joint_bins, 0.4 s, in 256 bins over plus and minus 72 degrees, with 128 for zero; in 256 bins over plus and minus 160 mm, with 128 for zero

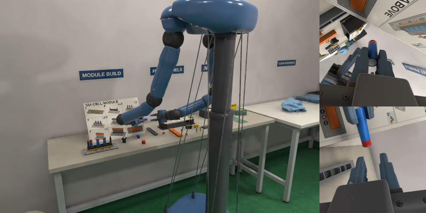R joints -47 -14 83 -89 -42 28, 453 -29 125, 96 6 -28, 28 -23 93, 25. L joints 7 15 50 75 -85 18, 493 49 122, 8 -96 -26, 70 -13 70, 17. Torso joints 831. Base. Camera -651 1222 645, 62 -75 -25, -77 -63 -1

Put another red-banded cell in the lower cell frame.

152 123 147 177 116 107 68 143 126 157 92 117 154 35 128 128 128 128
